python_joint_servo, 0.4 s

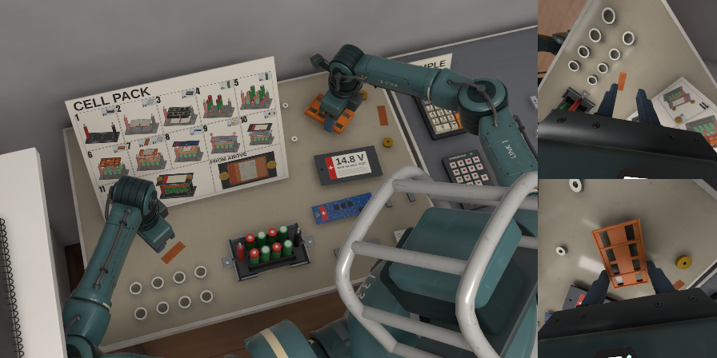R joints 78 23 -104 51 -87 69 1, 590 -214 829, 0 -1 -100, 47 -88 1, 64. L joints 70 57 -79 99 79 -86 -29, 463 295 916, 0 0 -100, 94 33 0, 33. Torso joints 435. Base. Camera -48 318 2144, 38 -21 -90, -46 -89 2
right.servo_j([1.368, 0.398, -1.821, 0.896, -1.520, 1.203, 0.026])
right.gripper.move(0.064)
left.servo_j([1.229, 0.992, -1.387, 1.724, 1.373, -1.501, -0.508])
left.gripper.move(0.033)
torso.move(0.435)
base.move(0.000, 0.000, 0.000)

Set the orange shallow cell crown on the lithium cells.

right.servo_j([1.483, 0.531, -1.889, 1.392, -1.581, 1.210, 0.178])
right.gripper.move(0.058)
